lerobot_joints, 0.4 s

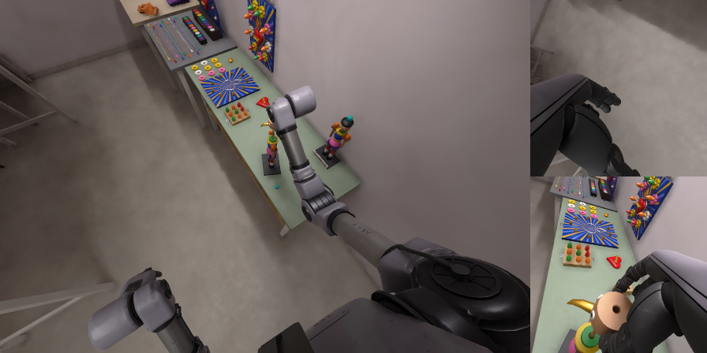R joints 33 3 93 -3 -89 28, 634 -298 372, 8 19 -98, 90 -44 -1, 30, tips 14 15 124, 23 74 125, 5 45 63, -12 42 56, -28 40 51. L joints -15 3 139 -10 -108 -12, 276 329 274, -34 28 -90, -93 1 36, 96, tips 15 12 123, 26 -105 124, 5 -106 125, -16 -106 122, -40 -102 103. Torso joints 625. Base. Head -28 66. Camera 213 -28 935, 36 -19 -91, -47 -88 0
{"right_j1.pos": 33.4, "right_j2.pos": 3.0, "right_j3.pos": 92.8, "right_j4.pos": -3.3, "right_j5.pos": -88.9, "right_j6.pos": 28.1, "right_grip.pos": 31, "right_thumb_x.pos": 14.0, "right_thumb_y.pos": 14.6, "right_thumb_z.pos": 124.3, "right_index_x.pos": 22.9, "right_index_y.pos": 74.1, "right_index_z.pos": 125.4, "right_middle_x.pos": 5.0, "right_middle_y.pos": 45.1, "right_middle_z.pos": 62.6, "right_ring_x.pos": -11.7, "right_ring_y.pos": 42.1, "right_ring_z.pos": 55.9, "right_little_x.pos": -27.6, "right_little_y.pos": 39.7, "right_little_z.pos": 51.0, "left_j1.pos": -14.7, "left_j2.pos": 2.9, "left_j3.pos": 139.5, "left_j4.pos": -10.3, "left_j5.pos": -107.7, "left_j6.pos": -12.1, "left_grip.pos": 100, "left_thumb_x.pos": 15.0, "left_thumb_y.pos": 12.0, "left_thumb_z.pos": 123.1, "left_index_x.pos": 25.9, "left_index_y.pos": -105.5, "left_index_z.pos": 124.4, "left_middle_x.pos": 5.0, "left_middle_y.pos": -106.2, "left_middle_z.pos": 125.3, "left_ring_x.pos": -16.1, "left_ring_y.pos": -106.3, "left_ring_z.pos": 121.7, "left_little_x.pos": -39.7, "left_little_y.pos": -102.0, "left_little_z.pos": 103.2, "t1.pos": 624.8, "forward.pos": 0.0, "left.pos": 0.0, "turn_left.pos": 0.0, "pan.pos": -27.9, "tilt.pos": 65.9}

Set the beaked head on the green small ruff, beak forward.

{"right_j1.pos": 33.3, "right_j2.pos": 2.4, "right_j3.pos": 92.1, "right_j4.pos": -4.2, "right_j5.pos": -87.9, "right_j6.pos": 28.4, "right_grip.pos": 15, "right_thumb_x.pos": 18.0, "right_thumb_y.pos": 35.5, "right_thumb_z.pos": 120.3, "right_index_x.pos": 21.0, "right_index_y.pos": 54.3, "right_index_z.pos": 120.4, "right_middle_x.pos": 5.0, "right_middle_y.pos": 44.8, "right_middle_z.pos": 63.0, "right_ring_x.pos": -11.7, "right_ring_y.pos": 43.1, "right_ring_z.pos": 55.9, "right_little_x.pos": -27.7, "right_little_y.pos": 40.7, "right_little_z.pos": 51.0, "left_j1.pos": -14.8, "left_j2.pos": 3.0, "left_j3.pos": 139.5, "left_j4.pos": -10.2, "left_j5.pos": -107.8, "left_j6.pos": -12.0, "left_grip.pos": 100, "left_thumb_x.pos": 15.0, "left_thumb_y.pos": 12.0, "left_thumb_z.pos": 123.1, "left_index_x.pos": 25.9, "left_index_y.pos": -105.4, "left_index_z.pos": 124.4, "left_middle_x.pos": 5.0, "left_middle_y.pos": -106.2, "left_middle_z.pos": 125.3, "left_ring_x.pos": -16.1, "left_ring_y.pos": -106.3, "left_ring_z.pos": 121.7, "left_little_x.pos": -39.7, "left_little_y.pos": -102.0, "left_little_z.pos": 103.2, "t1.pos": 624.8, "forward.pos": 0.0, "left.pos": -0.1, "turn_left.pos": 0.0, "pan.pos": -27.9, "tilt.pos": 65.9}
